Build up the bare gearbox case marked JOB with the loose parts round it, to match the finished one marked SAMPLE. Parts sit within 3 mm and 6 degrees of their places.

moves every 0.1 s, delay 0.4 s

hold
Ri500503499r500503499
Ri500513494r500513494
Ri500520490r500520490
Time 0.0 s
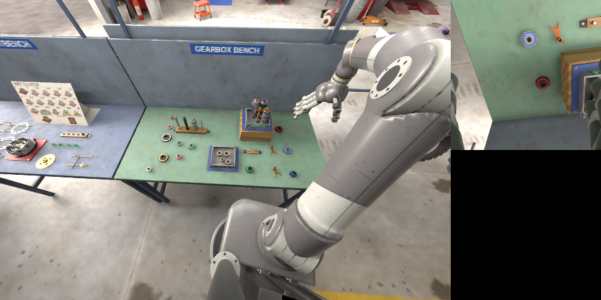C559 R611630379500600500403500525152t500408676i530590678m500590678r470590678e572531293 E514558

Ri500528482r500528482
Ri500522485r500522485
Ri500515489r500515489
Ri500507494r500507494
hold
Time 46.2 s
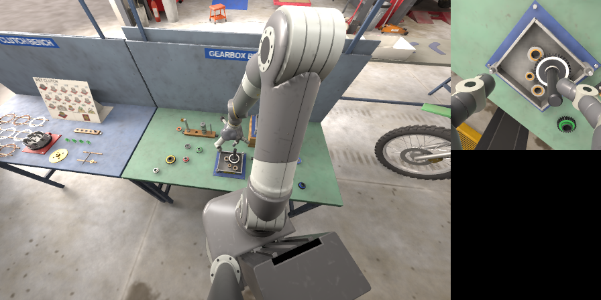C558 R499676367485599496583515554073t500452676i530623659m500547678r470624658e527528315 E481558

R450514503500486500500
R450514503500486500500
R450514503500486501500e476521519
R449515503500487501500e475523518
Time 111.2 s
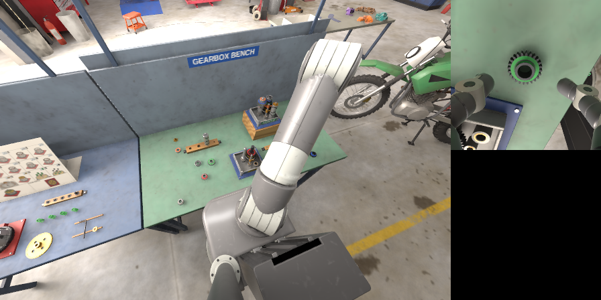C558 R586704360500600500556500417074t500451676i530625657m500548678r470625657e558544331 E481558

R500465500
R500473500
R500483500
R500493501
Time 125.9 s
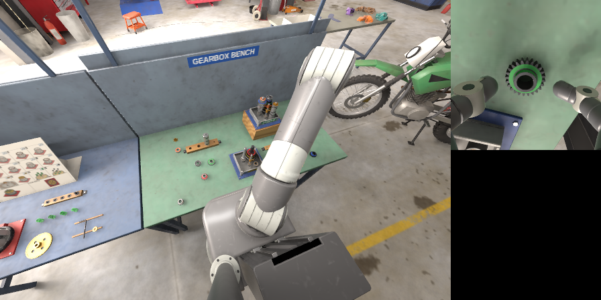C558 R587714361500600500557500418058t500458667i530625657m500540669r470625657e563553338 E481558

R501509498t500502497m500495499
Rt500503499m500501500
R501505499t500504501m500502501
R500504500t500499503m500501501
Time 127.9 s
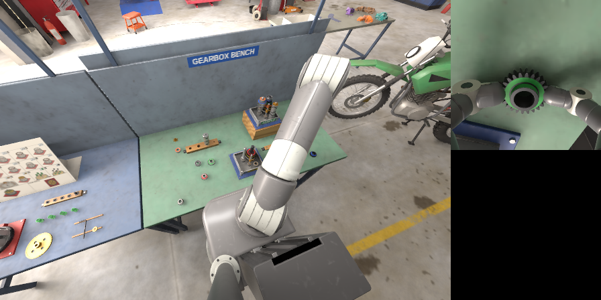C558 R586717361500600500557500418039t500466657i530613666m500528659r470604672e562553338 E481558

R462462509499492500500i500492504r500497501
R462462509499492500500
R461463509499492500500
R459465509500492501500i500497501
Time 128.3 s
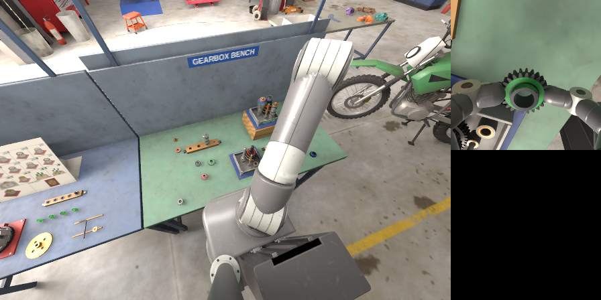C558 R576701363500600500564500423039t500466657i530604672m500528659r470598675e549540330 E481558

R459473509500491501500
R461482509499491500500
R469490508499493500500
R479494506500496501500
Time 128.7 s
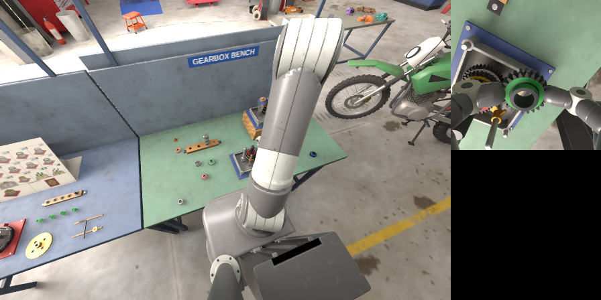C558 R559684367501600500573500431039t500466657i530597675m500528659r470595676e534530319 E481558

R490498502500498501500
hold
hold
hold
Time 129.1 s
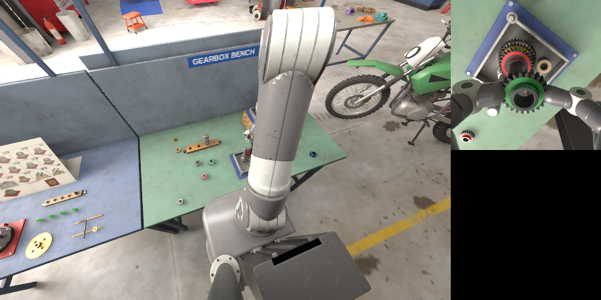C558 R544677370501600500580499440039t500466657i530595676m500528659r470595676e528528314 E481558

R501505500
R501510500500500501500
R501512501
R501512501
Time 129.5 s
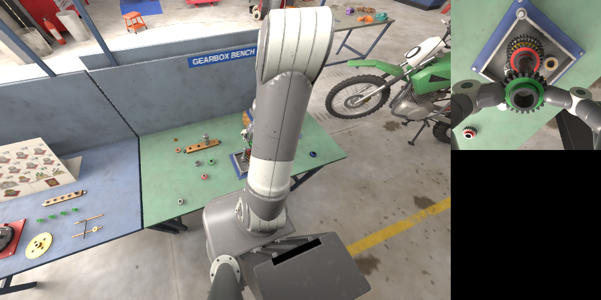C558 R543677371500600500581500441039t500466657i530595676m500528659r470595676e528528314 E481558

R500515500e504508513
R500520500e505510516
R500525500e505513520
R500527500e504515522
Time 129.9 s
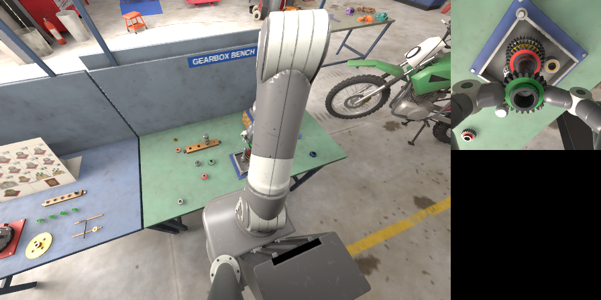C558 R543681371499600500581500441039t500466657i530595676m500528659r470595676e528530319 E481558

R500521500e504512517
R500513500e503508510
Re501503503
hold
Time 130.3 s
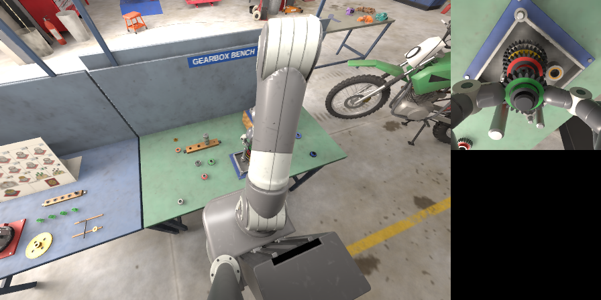C558 R543691371499600500581500441039t500467657i530595676m500529659r470595676e530536328 E481558

R500501500
hold
Rt500510497m500483493
R500500500t500503499m500494498
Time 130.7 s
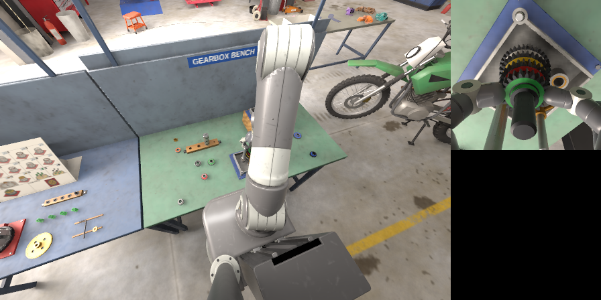C558 R543696371500600500581500441039t500466657i530595676m500528659r470595676e531537330 E481558

Rt500499500m500500501
R500499500t500498500m500502500
R500497500t500497500m500503500
R500490500t500497501m500504500
R499481499t500492508i500514493m500509508r500514493
R495469496500498500500t500495508i500520489m500507508r500517491
R489461492499496500500t500497506i500522486r500517490
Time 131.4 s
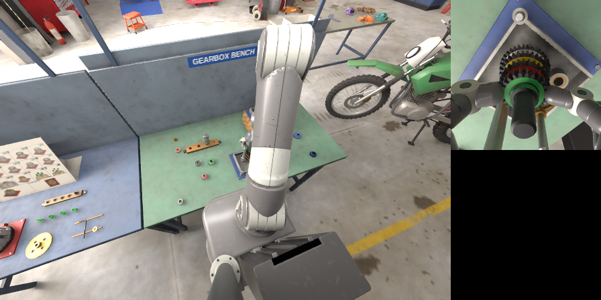C558 R543695371500600500581500441043t500464658i530595676m500531660r470595676e531537330 E481558

R479466486499493500500t500500502i500515489r500516489
R470478480500490500500t500500501i500511491r500514490
R463491475500487500500t500501500r500510492
R458500473499485500500t500501499i500504497
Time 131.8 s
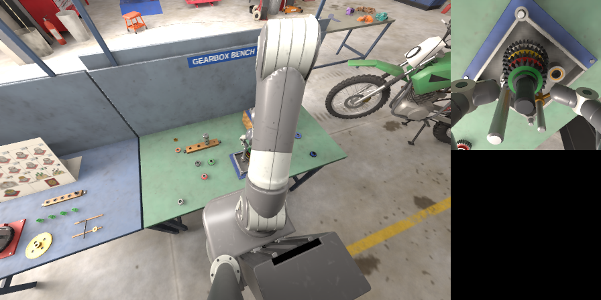C558 R541685370499600500582501442058t500458664i530610669m500539667r470608669e528530318 E481558

R455504475499484500500i500502498r500502498
R452506479499484500500r500504496
R452510482500484500500
R452512484500484500500e485504506
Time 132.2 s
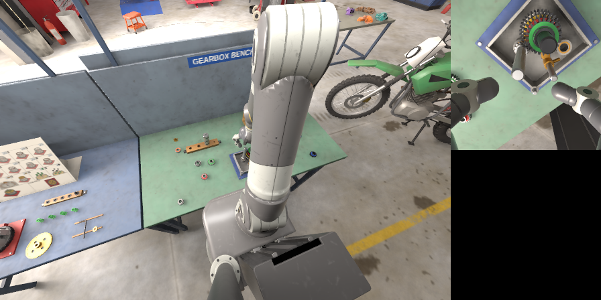C558 R527677361500600500590501457058t500458667i530623658m500539668r470622659e523524307 E481558

R452513483499485501500
R453513482500486501500r500503497
R454513478500486501500
R456513475500486501500
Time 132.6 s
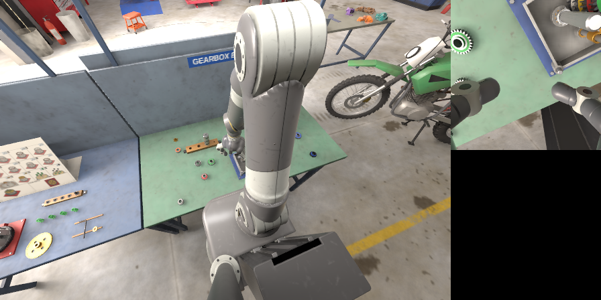C558 R507680352501600500598499481057t500459666i530624657m500539668r470622660e516525306 E481558

R458513472500487501500
R460513470500487501500r500503497
R462513467500486500500
R465513464500486500500
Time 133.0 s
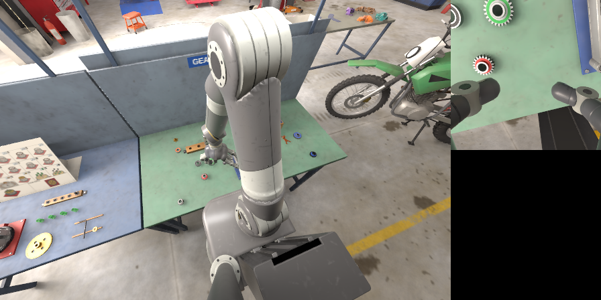C558 R486686343501600500600499503057t500459665i530624657m500539668r470621660e505528308 E481558

R467514462500486501500r500503497
R468514461500485501500
R466514463500484501500r500503497
R464514466500484501500r500503497
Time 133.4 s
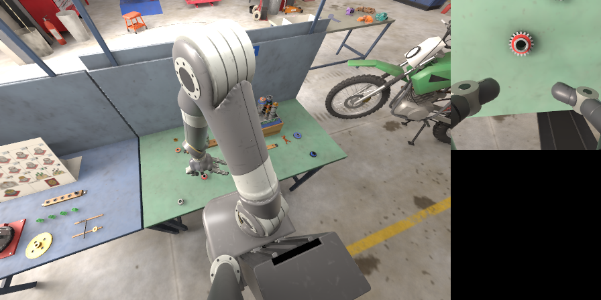C558 R468692329501600500597499523057t500459665i530624657m500539668r470620661e492531305 E481558

R463514469499485500500r500506494
R464513473499487500500e475515492
R471510481500490501500
R481506488500493501500
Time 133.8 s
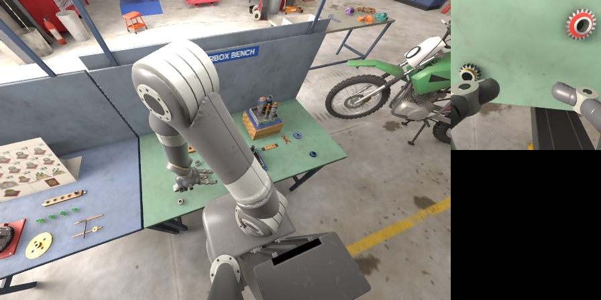C558 R453699313501600501589499546057t500459665i530624657m500539668r470618663e478536298 E481558

R491503494
R498501498
hold
hold
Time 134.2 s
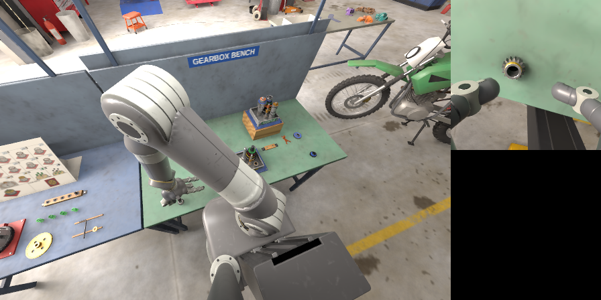C558 R439704303501600500579499561057t500459665i530624657m500539668r470619662e469541294 E481558

R501507500500498500500t500504494m500495492
R501516499500497500500t500505493
R500523499500497501500m500496494
R500525499500497501500m500496498
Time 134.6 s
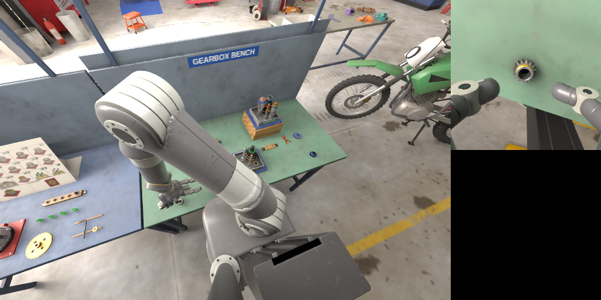C558 R438704302500600500578500562057t500459665i530624657m500539668r470619662e469542294 E481558

R501523499500497500500m500495500
R501520500500497500500t500501500m500495500
R501515500t500502500m500495500
R501509500500499501500t500503500m500495500
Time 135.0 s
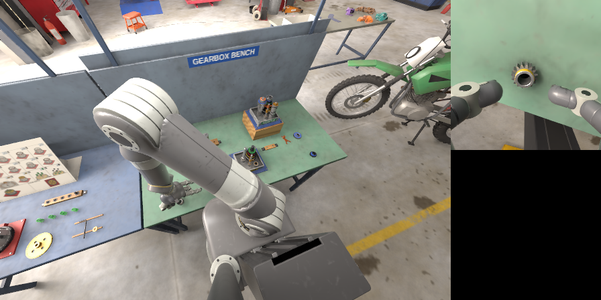C558 R438712301500600500576500565047t500464659i530624657m500534660r470619662e462548296 E481558

R500504500t500503500m500495500
Rt500506501m500496501
Rm500496501
Rt500505501m500496501
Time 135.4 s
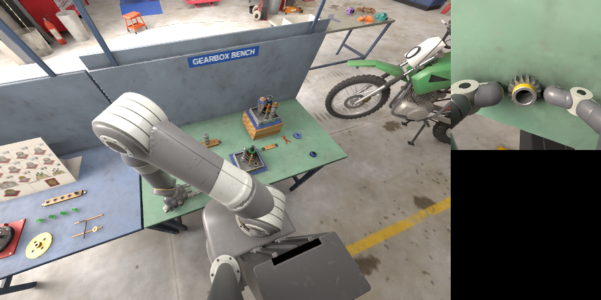C558 R438720301500600500573500568040t500465657i530624657m500528659r470620661e457554296 E481558

Rt500504501m500496501
Rt500499500m500500501
Rt500502499i500498502m500495498r500503497
Rt500506497i500495504m500490495r500499501
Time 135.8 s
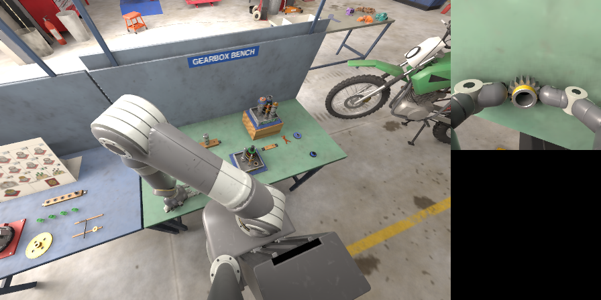C558 R438720301500600500573500568030t500470658i530624657m500523660r470620661e457554296 E481558

Rt500509496i500493506m500486493r500495504
Ri500492506r500492506
Rt500510497i500492506m500486494r500490507
R500499499i500492506r500491507
R499494499i500492506r500491507
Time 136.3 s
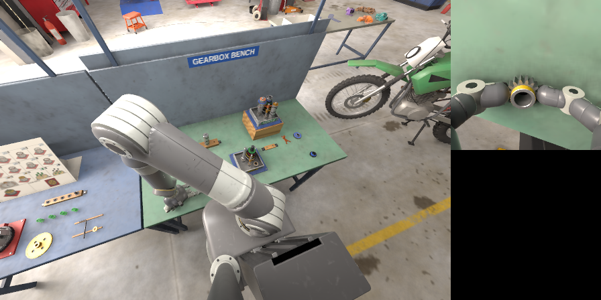C558 R438720301500600500573500568026t500471657i530621659m500520659r470620661e457554296 E481558

R501485500i500492505m500485493
R505477503499499502500i500492505
R514474510499496501500i500492505
R523476517499493500500i500492505
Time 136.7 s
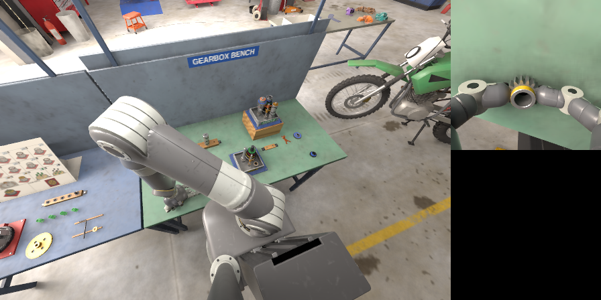C558 R438719301501600501573498568025t500473657i530615664m500520659r470614666e457553295 E481558

R532480525499490500500i500492504
R539483531499488500500i500492504
R539484535500488500500i500493503
R535484537500488500500
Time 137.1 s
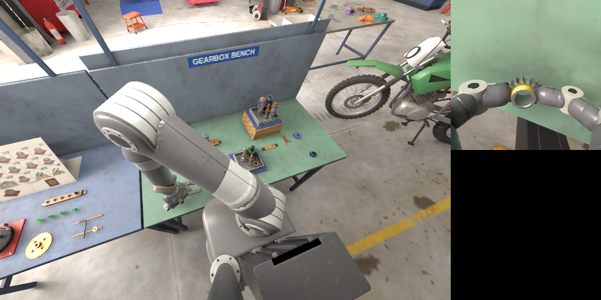C558 R442710304500600500570500571024t500473657i530605671m500520659r470609670e468544299 E481558

R533484538500487499500
R534484540500487499500e538490516
R537485539500488499500e536490510
R539485536500488500500e534491505
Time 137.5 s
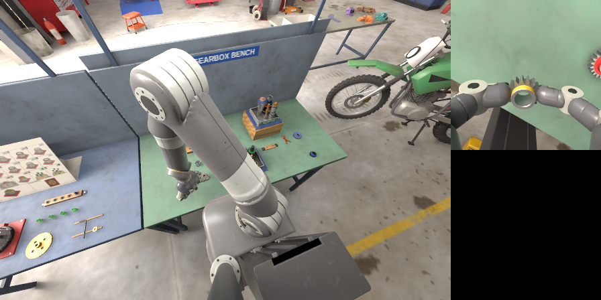C558 R458702318499600500556500583024t500473657i530596675m500520659r470609670e485537309 E481558

R542485532500488500500e533491502
R544485529500488499500
R546484527500488499500
R547484525500488499500
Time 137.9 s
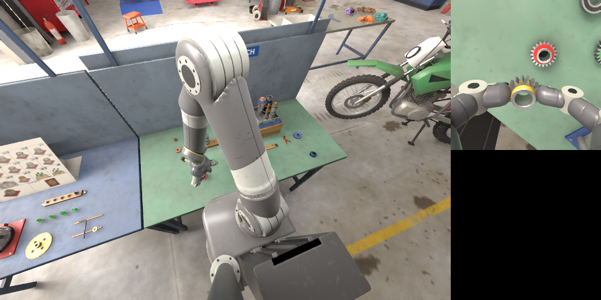C558 R474695335500600500539500592024t500473657i530595676m500520659r470609670e502532315 E481558

R548484521500488500500
R549484520500487500500
R548484523500487499500
R545484527500487499500
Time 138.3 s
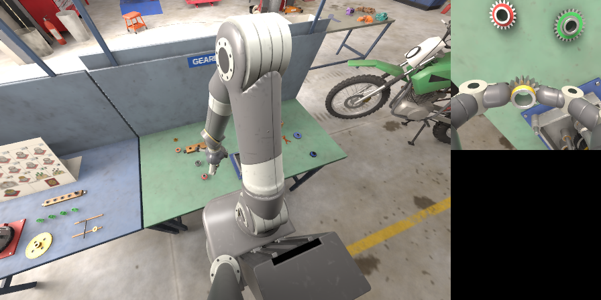C558 R494688347500600500521500598024t500473657i530595676m500520659r470609670e518528314 E481558

R541486528500487499500
R537488526500489499500
R528492520500492499500
R518496513500494500500
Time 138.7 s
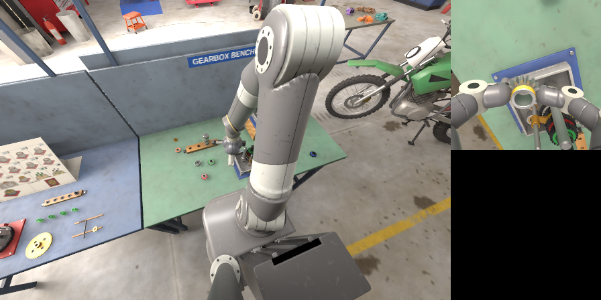C558 R515681357499600500502500600024t500473657i530595676m500520659r470609670e532526311 E481558

R508499506
R502499503
hold
R500500500500500499500
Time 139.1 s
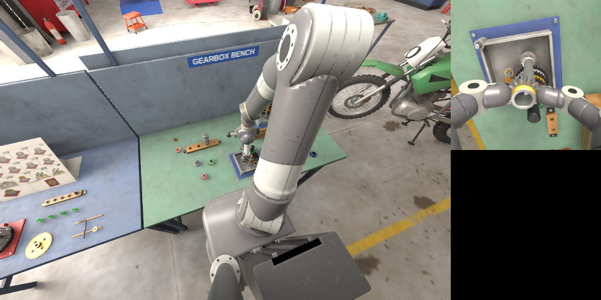C558 R529677367500600500486500599024t500473657i530595676m500520659r470609670e538527311 E481558

hold
hold
R500504499501500500500
R500509498
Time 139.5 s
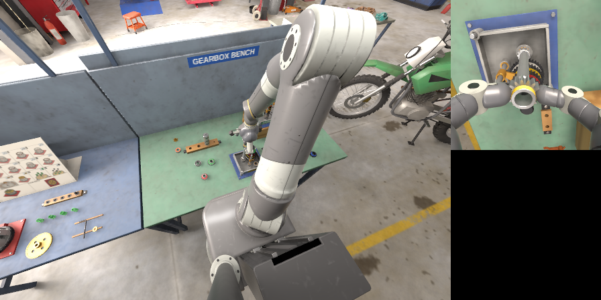C558 R531676368500600500485500599024t500473657i530595676m500520659r470609670e538527312 E481558

R499511498
R499512500
R500519500
R500527500
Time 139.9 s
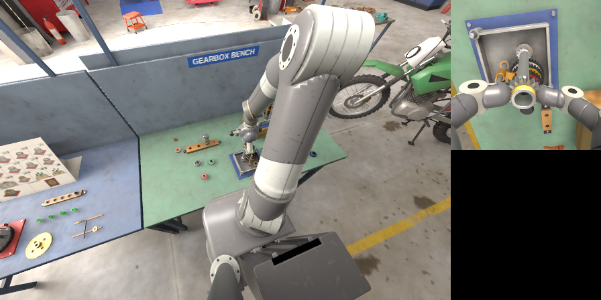C558 R531678368500600500485500599024t500473657i530595676m500520659r470609670e538527313 E481558

R500533500
R500536500
R500535500501500500500
R500531500
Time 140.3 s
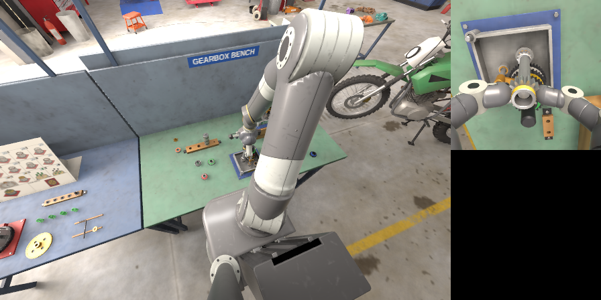C558 R531685368500600500485500599024t500473657i530595676m500520659r470609670e539531321 E481558

R500521499
R500512499
R500505499
hold
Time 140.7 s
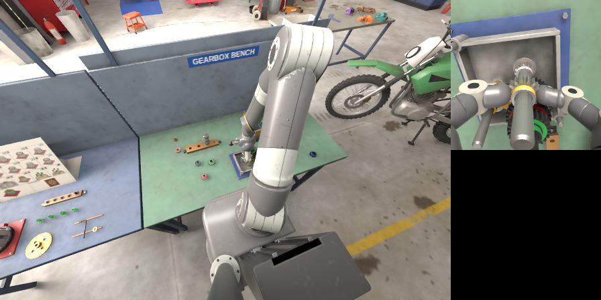C558 R531701368500600500485500599024t500473657i530595676m500520659r470609670e538541334 E481558

hold
Rt500504499m500492497
R500499500t500500499m500499500
R500498500t500498500m500501500
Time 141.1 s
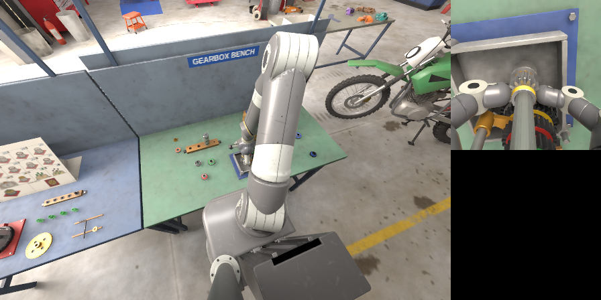C558 R531706368500600501485499599024t500473657i530595676m500520659r470609670e537543336 E481558

R500497500t500497500m500502500
R500491500t500496500m500503499
R500482500t500493500i500509496m500510500r500505497
R499470499t500490506i500516492m500518509r500507495
R498463499500499500500t500487514i500521488m500514511e508477468
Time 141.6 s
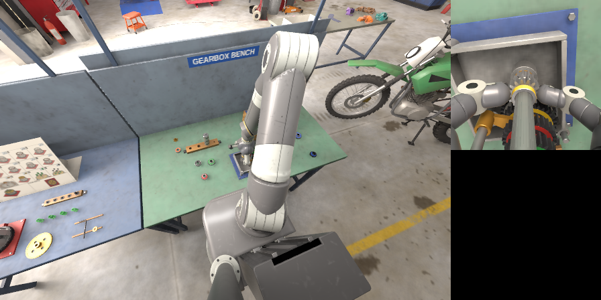C558 R531705368500600501485499599029t500471657i530595676m500522660r470609670e537542336 E481558

R493468496500496500500t500489513i500519488m500510510r500506496
R486480493499493500500i500514490m500506506r500506495
R475494489499489500500t500495504i500508493
R468504486499485500500t500499501i500504496r500505496
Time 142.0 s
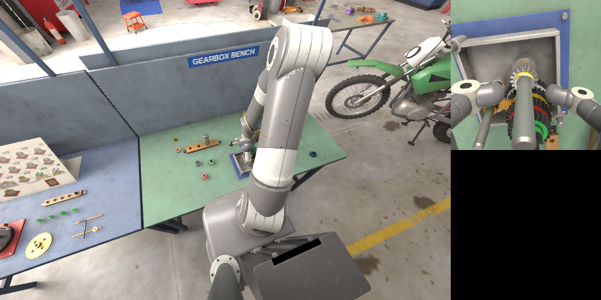C558 R530693368500600501484499599053t500461663i530609669m500538667r470614666e539534325 E481558

R465508484499483500500t500499500i500503497r500505496
R465510484500483500500t500503498i500503497r500505496
R465511484500483500500i500503497r500505495
R465511483499483501500t500502499i500503497r500505496
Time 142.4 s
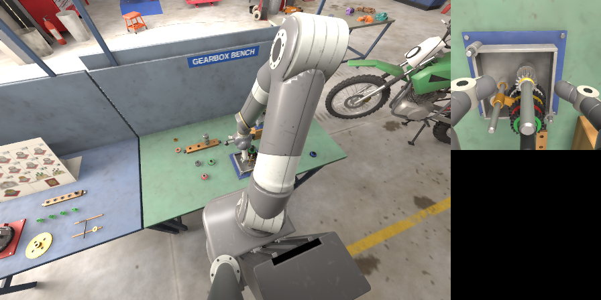C558 R521689363500600501468499595068t500452673i530620661m500544673r470617664e535531321 E481558

R465510483500483501500i500503497
R465510484500483500500i500506495
R465510483500483500500r500504496
R465510484500483501500i500505496
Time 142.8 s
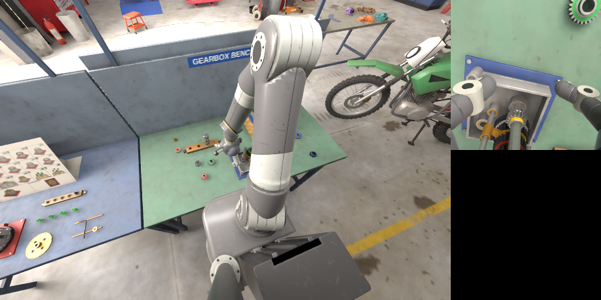C558 R505693356500600500444500583066t500455671i530619662m500544673r470620661e526533324 E481558

R466510484500483500500i500503497
R465510484500483500500r500504496
R464510484500483500500
R466510484500484500500
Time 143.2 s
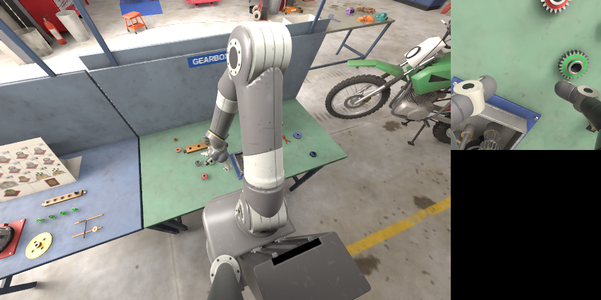C558 R489698349500600500424500565066t500455671i530623658m500544673r470622659e514536326 E481558

R474507487500488501500
R482505491500491501500
R491502496
hold
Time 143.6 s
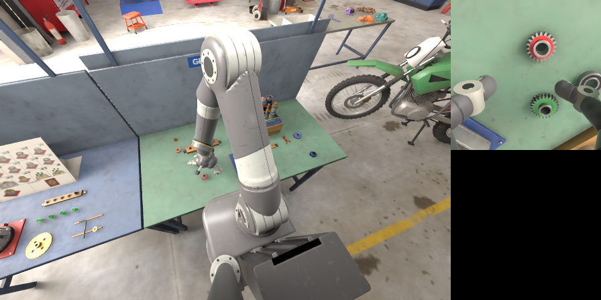C558 R474703342501600500410501544066t500455671i530624657m500544673r470622660e501540327 E481558

hold
hold
R500508500t500505493m500494492r500503497
R500517500t500505492
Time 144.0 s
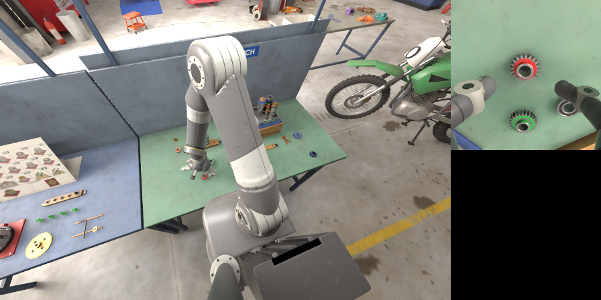C558 R469704339500600500407500536066t500455671i530625657m500544673r470622660e497541326 E481558

R500523500500499500500t500505492m500495492
R500525500m500496493
R500524500t500501497m500496495
R500521500500500500500t500501498m500496497
